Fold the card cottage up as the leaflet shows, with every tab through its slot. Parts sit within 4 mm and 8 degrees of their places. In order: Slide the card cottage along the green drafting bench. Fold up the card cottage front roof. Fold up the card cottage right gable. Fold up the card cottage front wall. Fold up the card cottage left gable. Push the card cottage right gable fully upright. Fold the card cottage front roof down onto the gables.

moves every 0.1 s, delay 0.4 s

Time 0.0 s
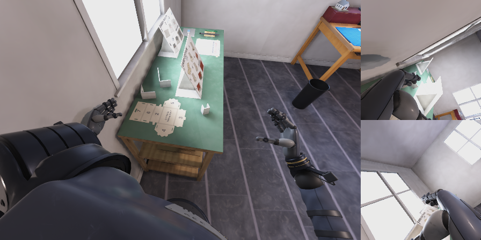C554 R575605321414489550550461577096t515488623i521606624m504606625r487607622l472604602e595617201 L429617352583493555553482417096t515512623i521394624m504394625r487393622l472396602e422615228 E532555

hold
B501500497
B503500491
B506500481
B510500471
R502501500 L502500501 B513500461
B516499453
L502500501 B519499446
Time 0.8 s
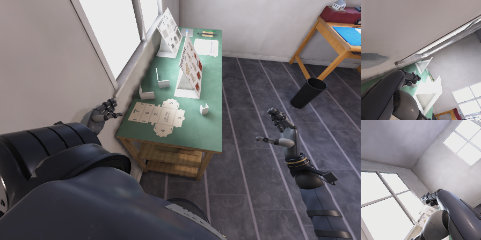C554 R575605321414489550550460577096t515488623i521606624m504606625r487607622l472604602e595617201 L429617352583492555553482417096t515512623i521394624m504394625r487393622l472396602e422615228 E532555

B521499440
R501500500 B523499434
B525498427
B526498423
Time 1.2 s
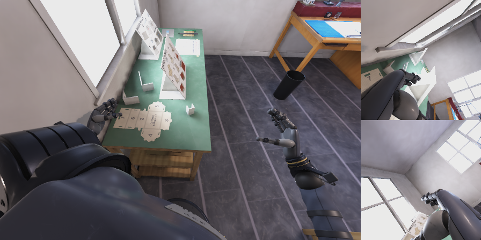C554 R575605320414489550550461577096t515488623i521606624m504606625r487607622l472604602e595617202 L429617352583493555553482417096t515512623i521394624m504394625r487393622l472396602e422615226 E532555

B527498422
R501500499 L501499500 B528498421
B528498419
L501500500 B527498419
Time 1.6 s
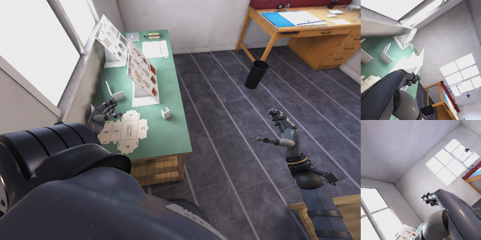C554 R576605320414489550550461577096t515488623i521606624m504606625r487607622l472604602e595617202 L429617352583493555553482417096t515512623i521394624m504394625r487393622l472396602e422615225 E532555

B527498421
B526498424
B525498428
B523498433
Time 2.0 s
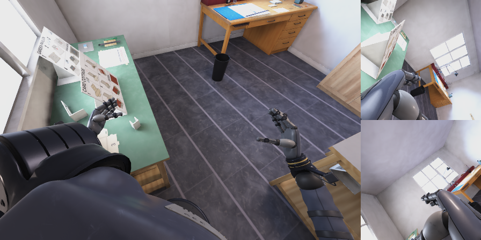C554 R576605320414489550550461577096t515488623i521606624m504606625r487607622l472604602e595617202 L429617352583493555553482417096t515512623i521394624m504394625r487393622l472396602e421615225 E532555

L499500499 B521498439
B519499447
B517499455
R499500500 B513499462
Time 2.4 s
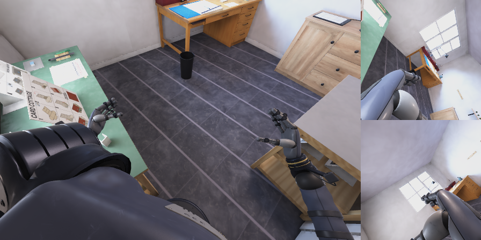C554 R576605320414489550550461577096t515488623i521606624m504606625r487607622l472604602e595617202 L429617352583493555553482417096t515512623i521394624m504394625r487393622l472396602e421615225 E532555

L499500499 B510499469
R498499500 B507499479
L498499498 B504499489
R498499500 B503499499
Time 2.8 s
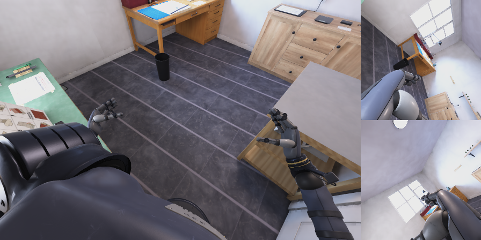C554 R576605320414489550550461577096t515488623i521606624m504606625r487607622l472604602e595617201 L429617352583493555553482417096t515512623i521394624m504394625r487393622l472396602e422615226 E532555

B507499509
B516500519
B525500530
L501501503 B533501539
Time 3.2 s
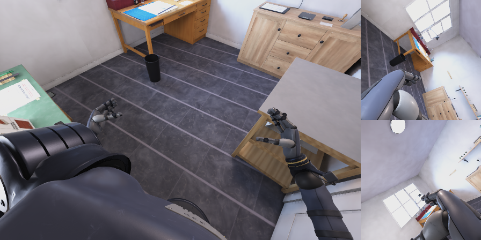C554 R575605321414489550550461577096t515488623i521606624m504606625r487607622l472604602e595617201 L429617352583493555553482417096t515512623i521394624m504394625r487393622l472396602e422615228 E532555

R502502504 B541501549
R500501503 L499501501 B548502556
B554503563
R499500502 B559504570
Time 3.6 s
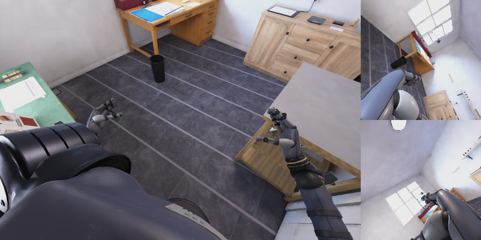C554 R575605321414489550550460577096t515488623i521606624m504606625r487607622l472604602e594617199 L429617352583492555553482417096t515512623i521394624m504394625r487393622l472396602e422615228 E532555

B564505573
B567505576
L499501502 B569505577
B570506578
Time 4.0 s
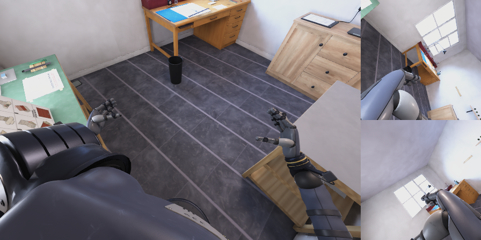C554 R575605321414489550550460577096t515488623i521606624m504606625r487607622l472604602e593617196 L428617352583493555553482417096t515512623i521394624m504394625r487393622l472396602e421615228 E532555

R498500500 B571506578
B569506575
B567505572
B563505568
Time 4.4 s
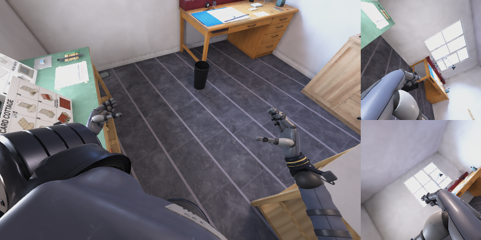C554 R575605321414489550550461577096t515488623i521606624m504606625r487607622l472604602e592617195 L428617352583493555553482417096t515512623i521394624m504394625r487393622l472396602e420615227 E532555

L499500499 B559504563
B554504557
B547503550
B540503542
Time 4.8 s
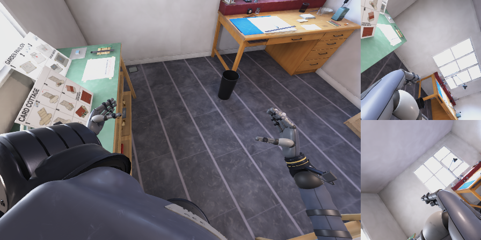C554 R575605321414489550550461577096t515488623i521606624m504606625r487607622l472604602e592617195 L428617351583493555553482417096t515512623i521394624m504394625r487393622l472396602e420615227 E532555

B533502533
L499499498 B525502525
R500499497 L500499499 B516501515
L501499499 B507501507
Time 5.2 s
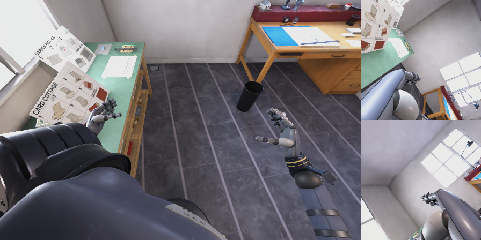C555 R575605321414489550550461577096t515488623i521606624m504606625r487607622l472604602e593617197 L428618351583493555553482417096t515512623i521394624m504394625r487393622l472396602e421615226 E532555

hold
L499499497
hold
hold
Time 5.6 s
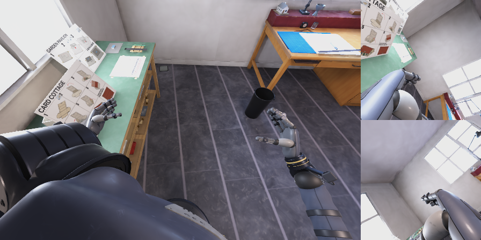C555 R575605320414489550550461577096t515488623i521606624m504606625r487607622l472604602e594617200 L428618351583493555553482417096t515512623i521394624m504394625r487393622l472396602e422615227 E532555

hold
hold
hold
R500499499
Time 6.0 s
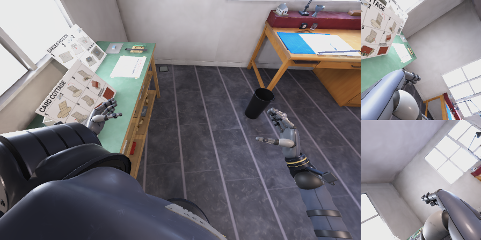C554 R575605321414489550550460577096t515488623i521606624m504606625r487607622l472604602e595617201 L429617352583492555553482417096t515512623i521394624m504394625r487393622l472396602e423615229 E532555

hold
B500500500
B500500502
B501500506
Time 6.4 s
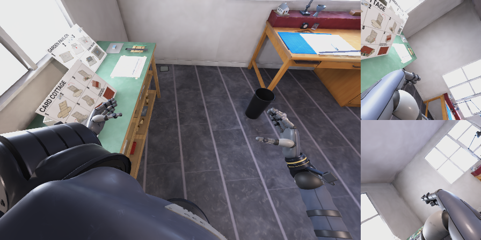C554 R575605321414489550550461577096t515488623i521606624m504606625r487607622l472604602e595617201 L429617352583493555553482417096t515512623i521394624m504394625r487393622l472396602e422615228 E532555

B501500512
B501500517
B502500522
R499500500 L499500500 B502500527
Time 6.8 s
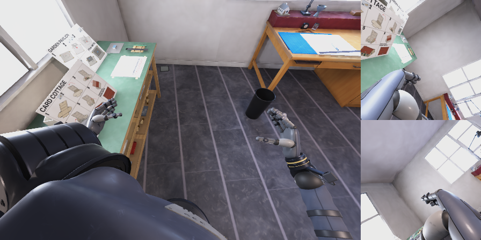C554 R575605321414489550550461577096t515488623i521606624m504606625r487607622l472604602e595617200 L429617352583493555553482417096t515512623i521394624m504394625r487393622l472396602e422615228 E532555

B502500531
B503500536
R499500500 B504500542
B504500546
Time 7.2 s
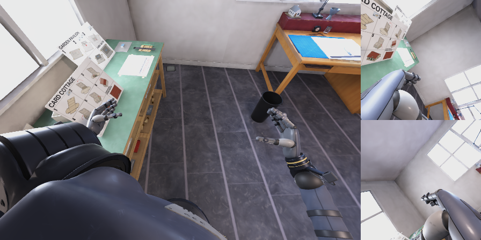C554 R575605321414489550550461577096t515488623i521606624m504606625r487607622l472604602e595617200 L429617352583493555553482417096t515512623i521394624m504394625r487393622l472396602e422615229 E532555

L499500500 B504500550
R500500501 B504500554
B504500558
B505500562
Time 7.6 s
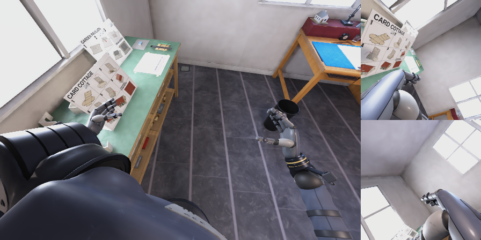C554 R575605321414489550550461577096t515488623i521606624m504606625r487607622l472604602e594617199 L428617352583493555553482417096t515512623i521394624m504394625r487393622l472396602e422615229 E532555

R499500500 B505500566
B505501569
B505501572
B506501575
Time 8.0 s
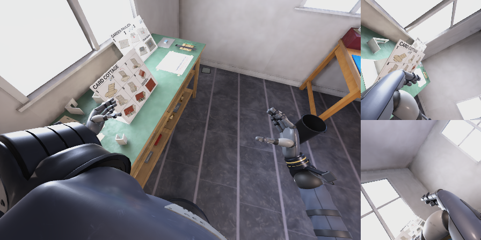C554 R575605321414489550550461577096t515488623i521606624m504606625r487607622l472604602e594617198 L428617351583493555553482417096t515512623i521394624m504394625r487393622l472396602e422615229 E532555

B506501577
B506501579
B506501581
L499500499 B507501583
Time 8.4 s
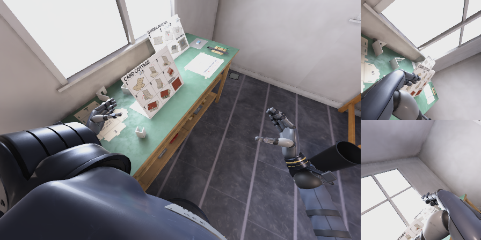C554 R575605321414489550550461577096t515488623i521606624m504606625r487607622l472604602e594617198 L428617351583493555553482417096t515512623i521394624m504394625r487393622l472396602e422615230 E532555

B507501584
B506501585
B506501586
B507501587
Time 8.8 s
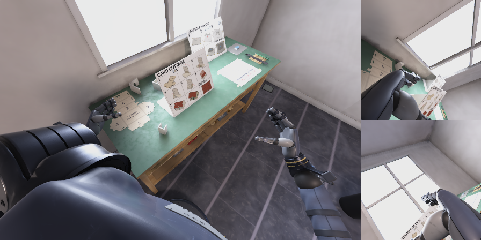C554 R575605321414489550550461577096t515488623i521606624m504606625r487607622l472604602e594617197 L428617351583493555553482417096t515512623i521394624m504394625r487393622l472396602e422615230 E532555

B507501586
B506501585
B506501585
B506501585
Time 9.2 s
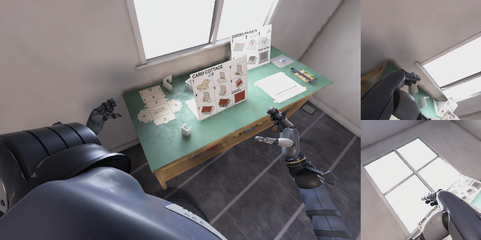C554 R575605321414489550550461577096t515488623i521606624m504606625r487607622l472604602e594617197 L428617351583493555553482417096t515512623i521394624m504394625r487393622l472396602e422615230 E532555

B506501583
B506501581
B506501579
B506501577
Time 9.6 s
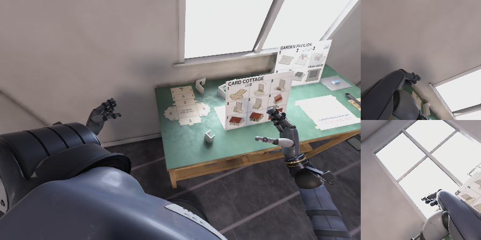C554 R575605321414489550550461577096t515488623i521606624m504606625r487607622l472604602e594617197 L428617351583493555553482417096t515512623i521394624m504394625r487393622l472396602e422615230 E532555

B506501575
L500500500 B505501572
B505501569
B505501566
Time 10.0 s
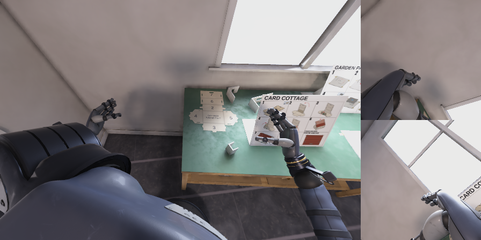C554 R575605321414489550550461577096t515488623i521606624m504606625r487607622l472604602e594617198 L428617351583493555553482417096t515512623i521394624m504394625r487393622l472396602e422615229 E532555

B505501563
L501500500 B504501559
B504501554
B503501550
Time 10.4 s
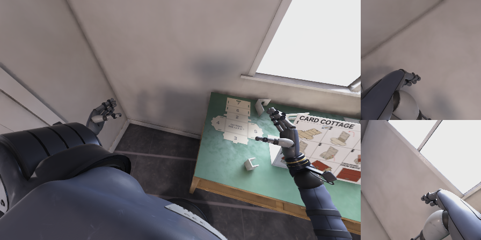C554 R575605321414489550550461577096t515488623i521606624m504606625r487607622l472604602e594617198 L428617351583493555553482417096t515512623i521394624m504394625r487393622l472396602e422615229 E532555

B503502546
B503502542
B503502537
R501500500 L501500501 B502501532
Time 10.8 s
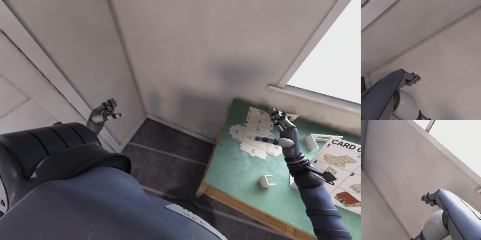C554 R575605321414489550550461577096t515488623i521606624m504606625r487607622l472604602e594617199 L428617351583493555553482417096t515512623i521394624m504394625r487393622l472396602e422615229 E532555

B501501527
B501502522
B501501518
R501500499 L501500500 B501501512
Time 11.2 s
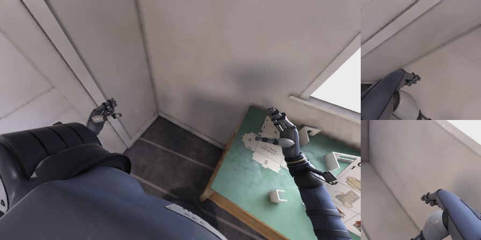C554 R575605321414489550550461577096t515488623i521606624m504606625r487607622l472604602e594617199 L428617351583493555553482417096t515512623i521394624m504394625r487393622l472396602e423615228 E532555

B500501507
hold
hold
hold
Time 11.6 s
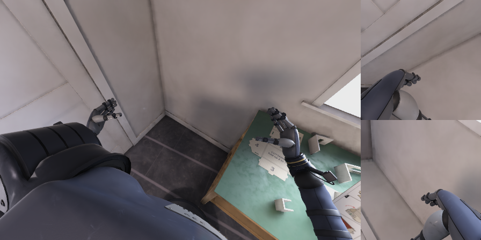C554 R575605321414489550550461577096t515488623i521606624m504606625r487607622l472604602e595617201 L428617352583493555553482417096t515512623i521394624m504394625r487393622l472396602e423615228 E532555

hold
hold
hold
hold
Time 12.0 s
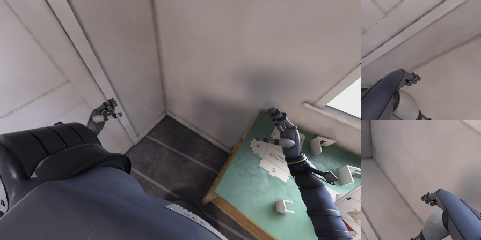C554 R575605321414489550550461577096t515488623i521606624m504606625r487607622l472604602e595617201 L429617352583493555553482417096t515512623i521394624m504394625r487393622l472396602e423615228 E532555

B500500500 E499500
E484498
E455494
E421489
E393484
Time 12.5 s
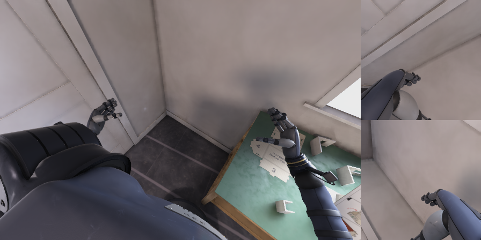C554 R575605321414489550550461577096t515488623i521606624m504606625r487607622l472604602e595617201 L429617351583493555553482417096t515512623i521394624m504394625r487393622l472396602e423615228 E532555

E380482
E385483
E407487
E442492
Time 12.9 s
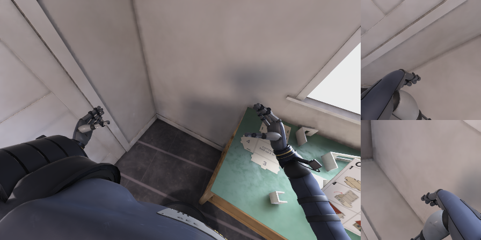C553 R561605331408489536538461584096t515488623i521606624m504606625r487607622l472604602e599617215 L411618339574493567565482426096t515512623i521394624m504394625r487393622l472396602e424615216 E524554

hold
hold
hold
hold
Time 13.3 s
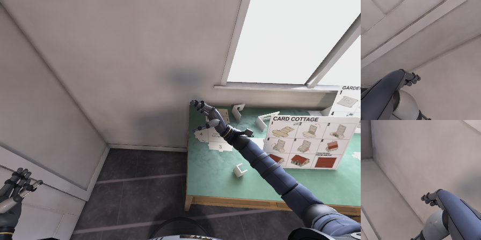C549 R507607348401489489494461592096t515488623i521606624m504606625r487607622l472604602e595619264 L372619285534493594592482465096t515512623i521394624m504394625r487393622l472396602e441616182 E496549

hold
hold
hold
Li499500500m500507500r500502500
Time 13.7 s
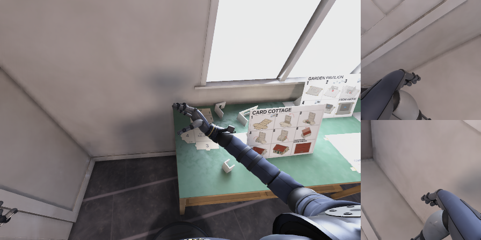C548 R496607348403489479485461591096t515488623i521606624m504606625r487607622l472604602e591619273 L367619272525493597595482474096t515512623i521394624m504394625r487393622l472396602e446617177 E490549

Li497500500m500533494r500520501l501508504
Li495500500m501555473r501551487l503537506
Lm502549457r502561457l507561486
Li497500500m502526462r502540448l506552460
Lr502513464l504525456
Lm500502493r501501488l500503475
Lm500500495r500500498l500500492
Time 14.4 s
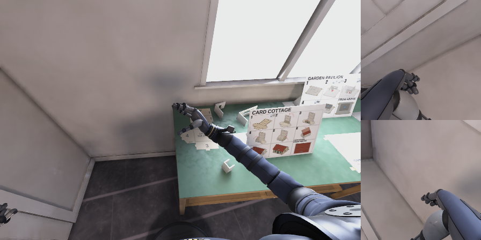C548 R496607348403489479485461591096t515488623i521606624m504606625r487607622l472604602e591619273 L367619272525493597595482474078t515512623i517395624m505442608r488434615l474423609e446617177 E490549

Lm500500496r500500498l501500498
Ri499500500m500493500r500499500 Lr500499497l500499497
Ri497500500m500467494r500480501l501492504 Lr500500498l500499497
Ri495500500m501445473r501448487l503463506 Lr500500498
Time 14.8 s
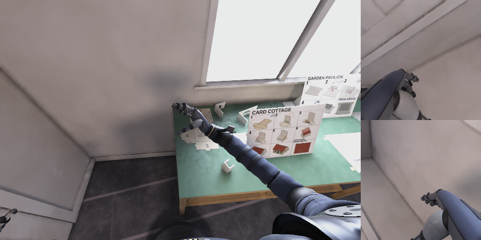C548 R496607348403489479485461591096t515488623i521606624m504606625r487607622l472604602e591619273 L367619272525493597595482475071t515512623i515395624m506457578r490460570l479462564e446617177 E490549

Rm502451457r502438457l507439486
Ri497500500m502474462r502460448l506448460
Rr502488463l504475456
Rm500498493r501499488l500497472
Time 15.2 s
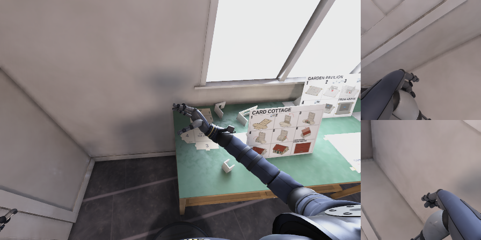C548 R496607348403489479485461591091t515488623i519606624m504582622r487592623l473598605e591619273 L367619272525493597595482474072t515512623i515395624m506457575r490460567l479461560e446617177 E490549

Rm500500495r500500498l500500492
Rm500500496r500500498l501500498
R500500502500501500500r500500498l501500498
R501500509502504499500r500500498l500501498
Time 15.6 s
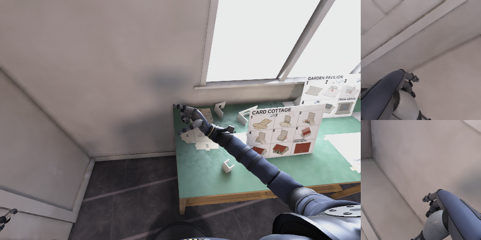C548 R496607348403489479485461591071t515488623i515605624m506544579r490540570l479538566e591619273 L367619272525493597595482474072t515512623i515395624m506457575r490460566l479461560e446617177 E490549

R503499517503508497500r500500498e501497507
R505499526504512495500e503494511
R507500534505515492500e501493513
R509502541505518490500e500493514
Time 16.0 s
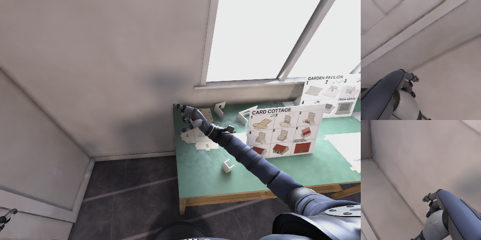C548 R496607349403489480486460591071t515488623i515605624m506544575r490540568l479538561e591619273 L367619272525493597595482474072t515512623i515395624m506457575r490460566l479461560e446617177 E490549

R512504546505520487500e500492516
R515506549505521483500e501490518
R518508550504521480500e501489519
R521511549502519477500e501488519
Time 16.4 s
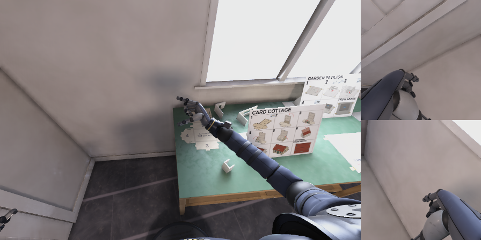C548 R498607362400499499499455589071t515488623i515605624m506543575r490540566l479539560e591617277 L367619272525493597595482474072t515512623i515395624m506457575r490460566l479461560e446617177 E490549

R524514546500518475500
R525514541498515473500e501485518
R525516534496512472500e502484518
R525516527495508472500e501484517
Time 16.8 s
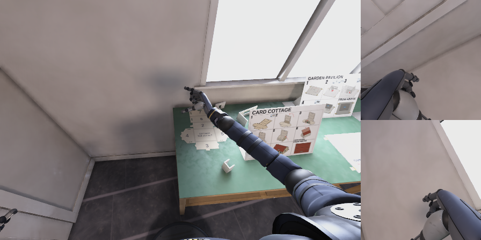C548 R505611384407524529513447584071t515488623i515605624m506543575r490540566l479539560e592613285 L367619272525493597595482475072t515512623i515395624m506457575r490460566l479461560e446616177 E490549

R524514521494505474500e501486515
R522511515494501476500e501487513
R519510509494499479500e501488511
R516508505494498482500e501489509
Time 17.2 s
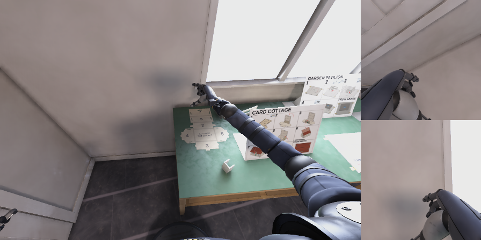C548 R517620402431558544508446584071t515488623i515605624m506543575r490540566l479539560e592606293 L367619272525493597595482474072t515512623i515395624m506457575r490460566l479461560e446617177 E490549

R512505503494497486500e500491508
R509503501496497490500e500493506
R505501500498498494500e501495503
R503501500499500497500
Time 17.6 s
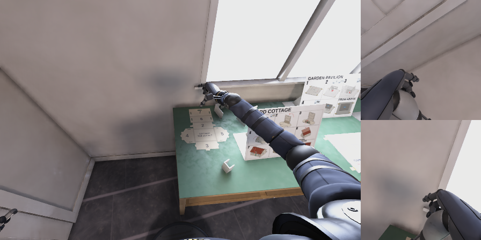C548 R527626407455581538492454588071t515488623i515605624m506543575r490540566l479539560e593600299 L367619272525493597595482474072t515512623i515395624m506457575r490460566l479461560e446617177 E490549

hold
R500500500500500500500
R499500500
hold
